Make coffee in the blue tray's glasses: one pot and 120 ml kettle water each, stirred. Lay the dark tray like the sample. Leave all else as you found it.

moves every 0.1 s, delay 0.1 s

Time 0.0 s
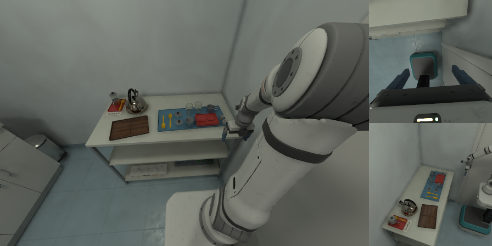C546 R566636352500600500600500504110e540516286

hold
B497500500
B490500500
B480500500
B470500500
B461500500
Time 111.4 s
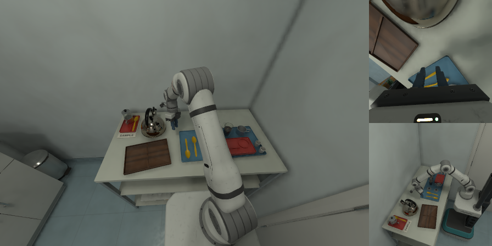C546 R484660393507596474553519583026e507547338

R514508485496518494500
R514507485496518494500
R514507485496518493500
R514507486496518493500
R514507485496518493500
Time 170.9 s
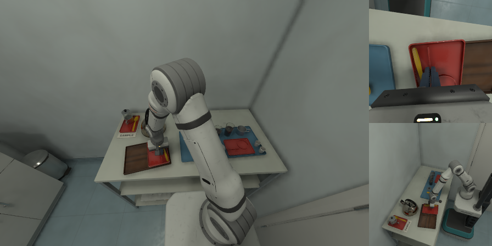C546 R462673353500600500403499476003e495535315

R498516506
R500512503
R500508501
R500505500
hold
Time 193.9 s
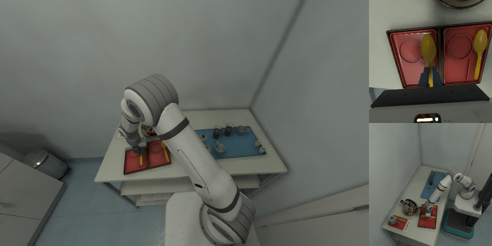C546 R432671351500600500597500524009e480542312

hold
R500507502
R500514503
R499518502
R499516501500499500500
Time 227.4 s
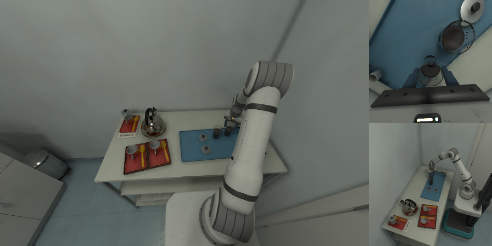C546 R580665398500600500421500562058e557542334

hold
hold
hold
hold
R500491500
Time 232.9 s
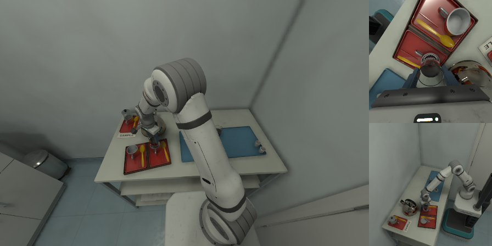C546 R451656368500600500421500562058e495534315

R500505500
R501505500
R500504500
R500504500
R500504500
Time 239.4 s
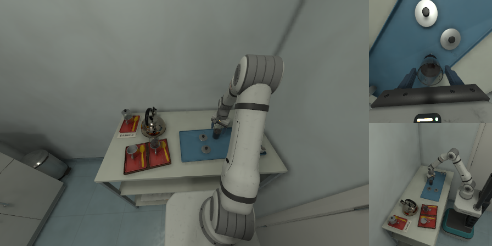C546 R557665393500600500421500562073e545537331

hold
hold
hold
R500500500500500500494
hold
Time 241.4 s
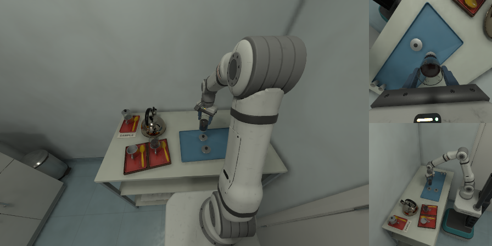C546 R527634385501600500421500562058e531522308

R444494487
R444495487
R443497486
R443499486
R443500487
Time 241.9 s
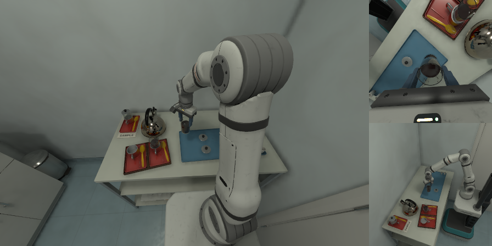C546 R501631379501600500421501562058e522521303

R443500487
R443500486
R443500486
R444499487
R444500487
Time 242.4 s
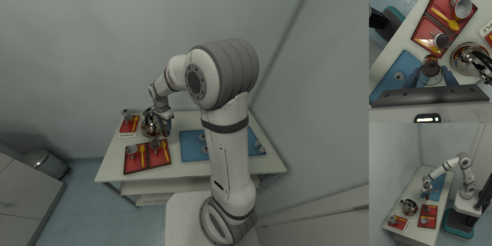C546 R468631372501600500421501562058e511524304

R443501487
R443502486
R444504487
R445508487
R446516487
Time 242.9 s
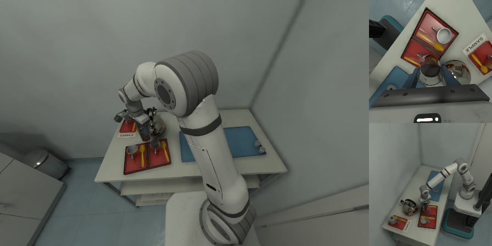C546 R439632365501600500421501562058e497529306

R450523488
R462530491
R476533495
R489528498
R497518499
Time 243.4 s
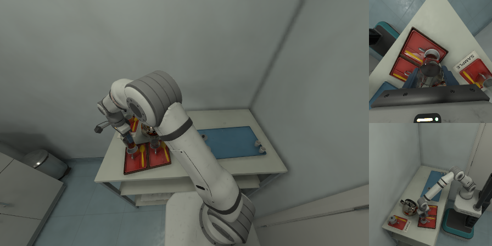C546 R417645359501600500421500562058e481540309

R500508499
hold
hold
hold
hold
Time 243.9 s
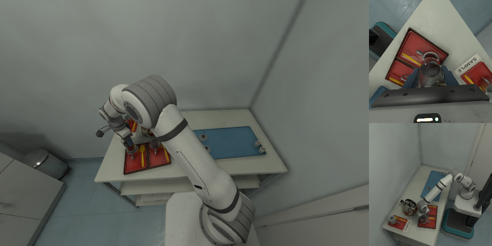C546 R416650359500600500421500562058e479542310

R500500501
R501502502
R501504502
R501504501
R501505500
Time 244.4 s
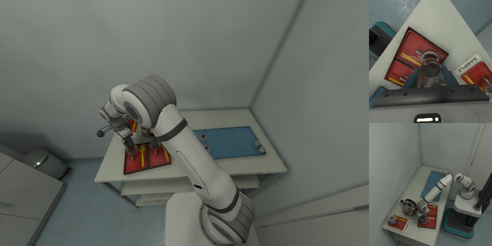C546 R416651360500600500421500562058e479542311

R500505500
R500505500
R500504500
R501504499
R500504499
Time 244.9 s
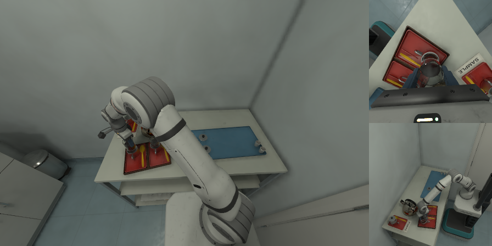C546 R416654360500600500421500562058e478543312

R500505500
R500505500
R501504500
R500504500
R500504500
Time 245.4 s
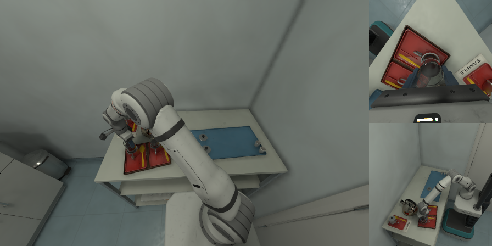C546 R416657360500600500421500562058e477545312

R500505500
R501505499
R500505499
R500504500
R500504500
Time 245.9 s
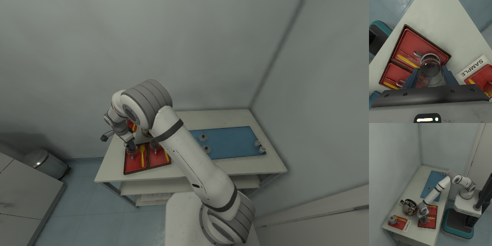C546 R416660360500600500421500562058e476546313

R500504500
R500504500
R500504500
R500504500
R500503500
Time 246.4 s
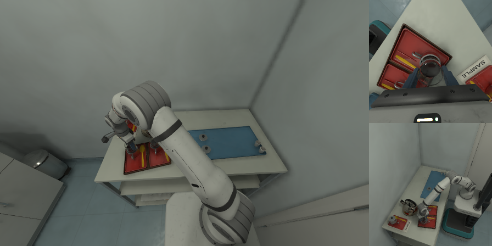C546 R416662360500600500421500562058e475547314

R500499500
hold
hold
hold
hold
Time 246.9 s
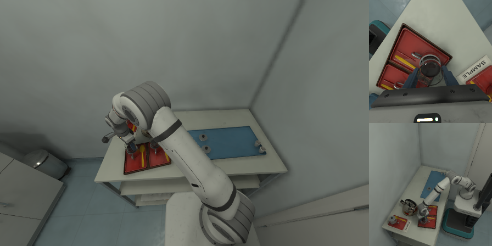C546 R416663360500600500421500562058e475547314

hold
R500499500500500500511
R500500500
hold
hold
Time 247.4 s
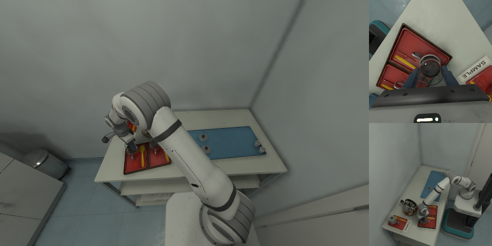C546 R416663360500600500421500562060e475547314

hold
hold
R500491499
R502480499500500500465
R511469500
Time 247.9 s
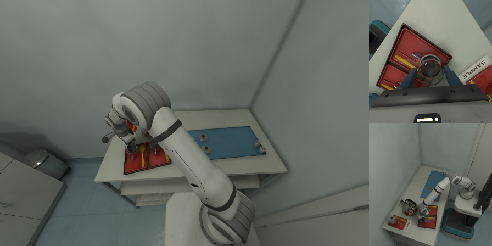C546 R416662360500600500421500562069e475547314

R523467501
R538476502
R551490502
R557500503
R558504503
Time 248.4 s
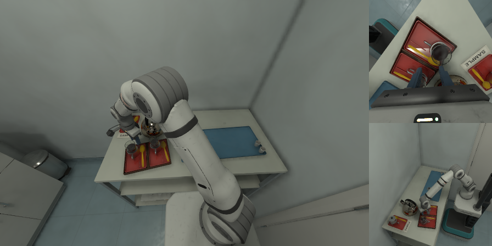C546 R428650360500600500421500562043e487536310

R557506502
R557506502
R558506503
R558506503
R557506503
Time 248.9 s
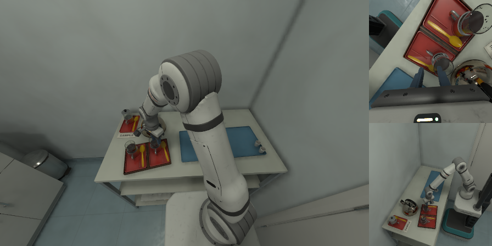C546 R457652362500600500421500562034e502528309

R557506503
R557505503
R557505502
R557506503
R557506503
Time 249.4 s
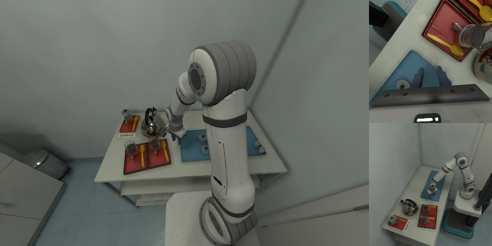C546 R487655363500600500421500562034e516525308

R557506503
R557507503
R557510503
R554514504
R546520503
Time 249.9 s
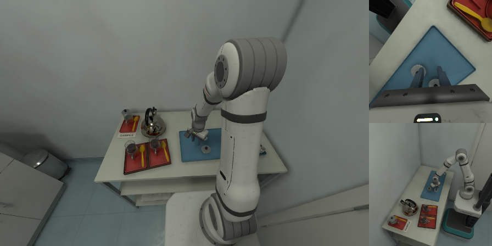C546 R520659364500600500421500562034e528524311

R535524502
R521522501
R509516501
R502508501
hold
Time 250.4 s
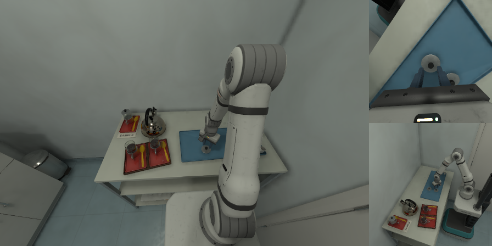C546 R536670365500600500421500562034e535528320

hold
hold
hold
R500505500
R500510501
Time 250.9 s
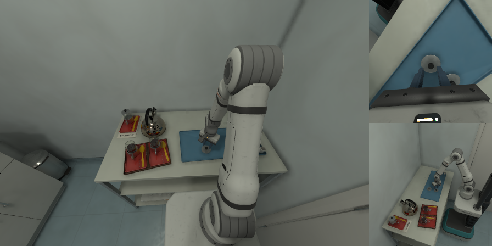C546 R536670365500600500421500562034e535529321

R499516501
R499518501
R500515500
R500510500
R500505500
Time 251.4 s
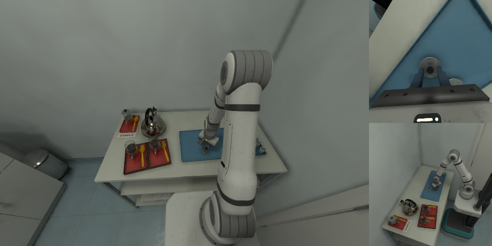C546 R536678365500600500421500562034e535533327

hold
hold
R500499499500500500476
hold
R500500500
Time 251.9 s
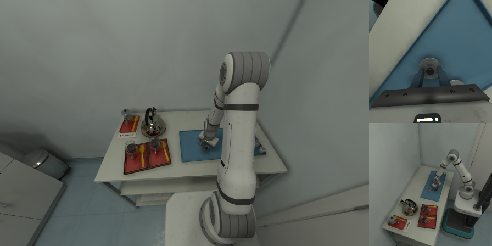C546 R535679365500600500421500562034e534534328

hold
hold
hold
hold
hold
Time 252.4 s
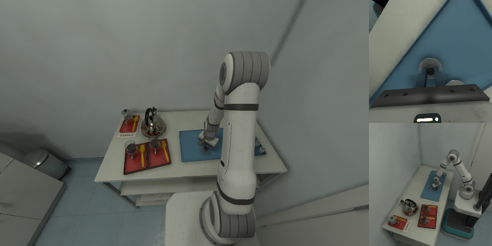C546 R535679365500600500421500562017e534534328

R500491500
R499481500
R490468499
R479461499
R465463500
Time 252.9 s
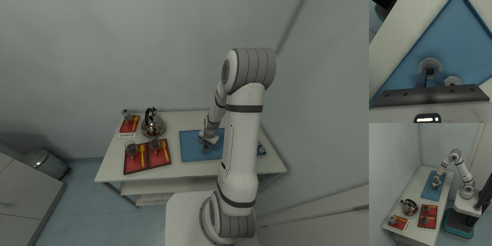C546 R535674365500600500421500562017e534530322

R455470500
R448478500
R445483500
R444488500
R444490501
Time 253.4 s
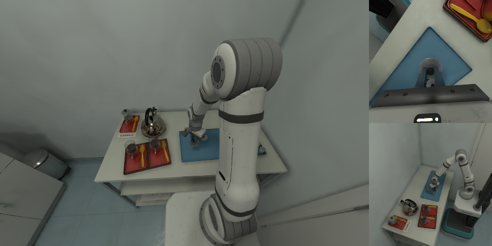C546 R511657365501600500421501562017e524524310

R443492501
R443492501
R443492500
R443492501
R443492501
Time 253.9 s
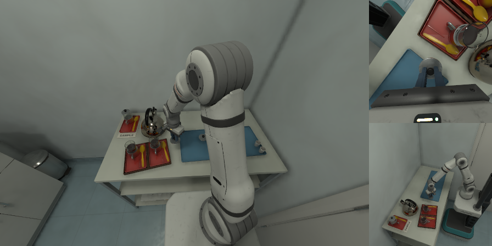C546 R485653366501600500421501562017e512526309

R444492501
R448493500
R455494500
R469495500
R481497500
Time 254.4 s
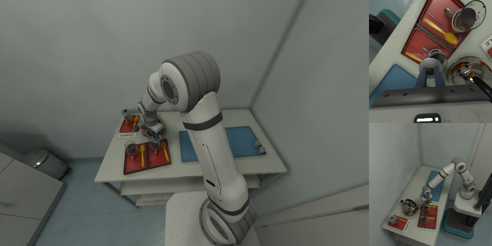C546 R456649366501600500421501562017e500530310

R491498500
hold
hold
hold
hold
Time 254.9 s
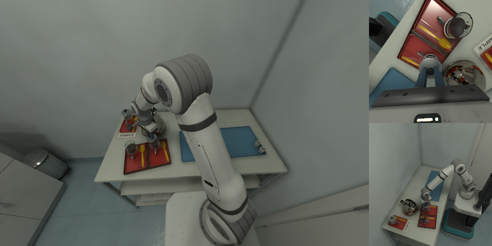C546 R449648366500600500421500562017e497531310

hold
R504506504
R507512507
R506515507
R503514503
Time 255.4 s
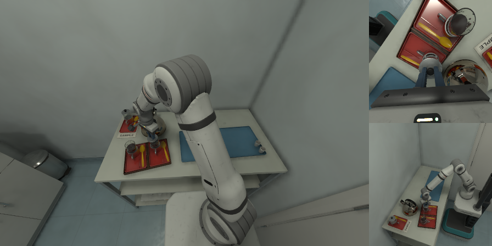C546 R450649367500600500421500562017e497532312

R501511500
R500507500
R500503500
hold
hold
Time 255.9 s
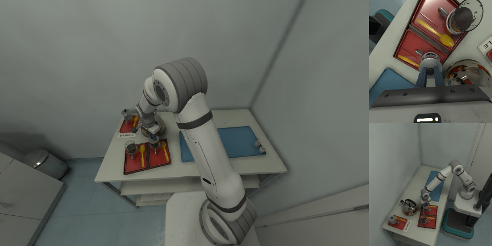C546 R451655369500600500421500562017e496534314

R500500500
hold
hold
R500500500
R500500500500500500512
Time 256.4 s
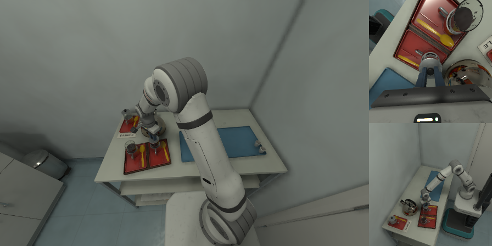C546 R451655369500600500421500562017e496534314

hold
hold
hold
hold
hold
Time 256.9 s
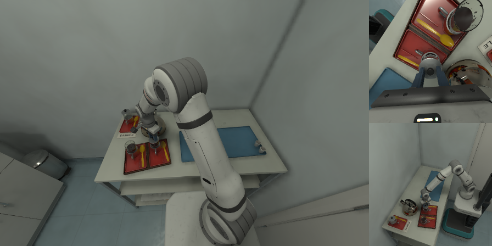C546 R451655369500600500421500562029e496534314

R500492500
R503485500500500500505
R515480503
R530482507
R543493512
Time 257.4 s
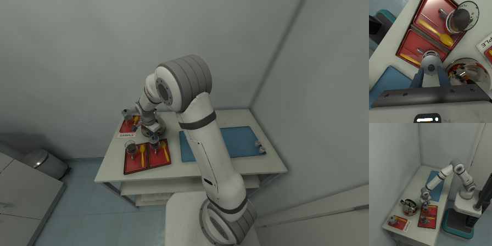C546 R452651369500600500421500562034e499532312

R549505514
R551514514500500500500
R551516514
R552517513
R552517513
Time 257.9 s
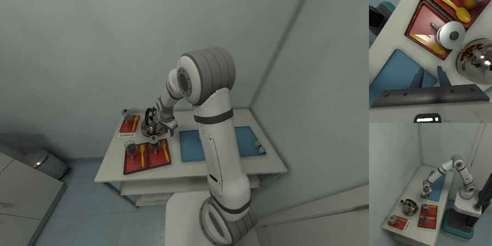C546 R478652376500600500421500562034e510529315

R551517514
R551517514
R551517514
R551516514
R551516513
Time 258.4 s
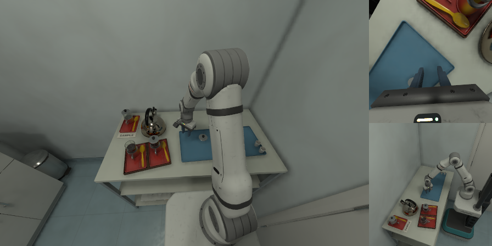C546 R502660382500600500421500562034e520531323

R550516514
R546515512
R539512511
R527509507
R516505504
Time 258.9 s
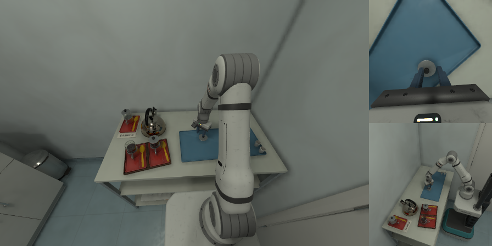C546 R529669389499600500421500562034e531536331

R507502502
hold
hold
hold
hold
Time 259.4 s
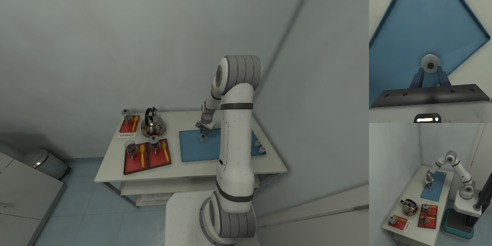C546 R534670390500600500421500562034e533537333

R500505500
R500511500
R500517500
R500518500
R500515499
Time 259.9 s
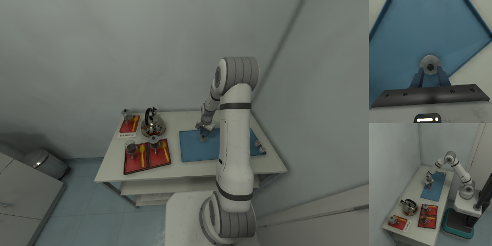C546 R533674390500600500421500562034e533539335

R500510500
hold
hold
hold
R500500500500500500475
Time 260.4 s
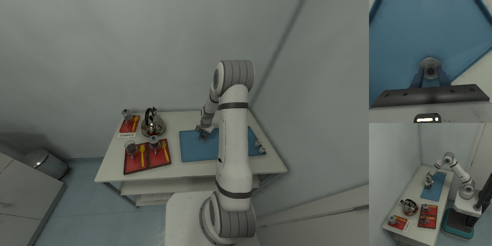C546 R533679390500600500421500562034e533542338

hold
hold
hold
hold
hold
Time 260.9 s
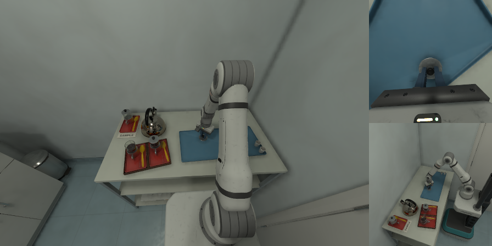C546 R533679390500600500421500562019e533542338

hold
hold
R500491500
R499481499
R495467498
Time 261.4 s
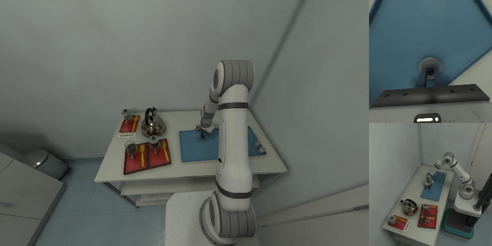C546 R533678390500600500421500562017e533541337

R490458496
R479454494
R469457490
R460465488
R455473487
